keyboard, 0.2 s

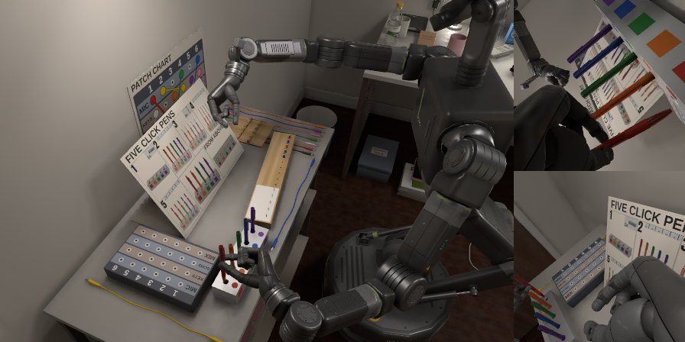R -72 637 842, 33 53 -78, -94 17 -29, 4, tips 15 33 124, 16 61 125, 6 43 75, -10 40 66, -21 39 60. L -68 769 485, -96 1 29, -29 0 -96, 0, tips 15 -37 125, 16 -56 126, 6 -44 68, -10 -41 60, -21 -40 54. Base. Camera 1695, 0 70 71, 100 0 0

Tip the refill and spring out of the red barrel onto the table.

L> d3 r22 s2 i2 q2 l1
